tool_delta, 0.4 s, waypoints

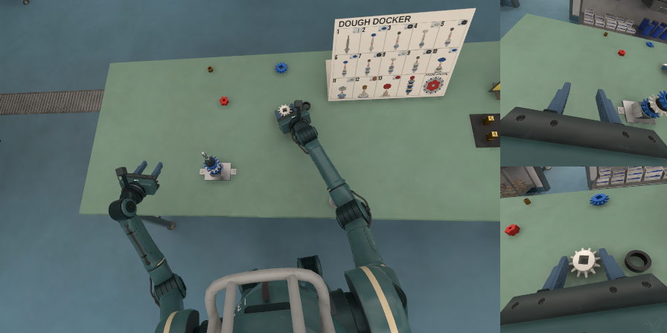R -1 1059 569, -33 54 78, 92 1 38, 57. L -471 945 324, 10 55 83, 99 1 -12, 48. Base. Camera 1074, -12 94 31, 99 13 0

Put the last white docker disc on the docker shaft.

R510498490501499500490 L500500500 B500500500
